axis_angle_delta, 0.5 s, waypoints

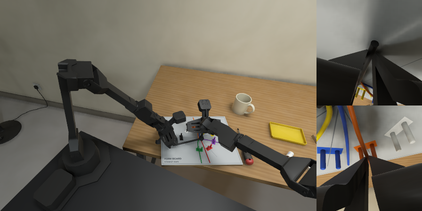R 440 104 851, 55 38 -75, -54 84 3, 2. L 319 161 828, 24 -50 -83, 75 64 -16, 7. Camera -133 36 1511, 65 31 -69, 44 -90 0

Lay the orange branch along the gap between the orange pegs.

right position: 0.9 -0.1 -2.3; rotation: -0.47 0.87 -0.13 4.8; gripper: 1.7
left position: -0.1 0.1 0.0; rotation: 0.12 0.76 -0.64 0.5; gripper: 0.0
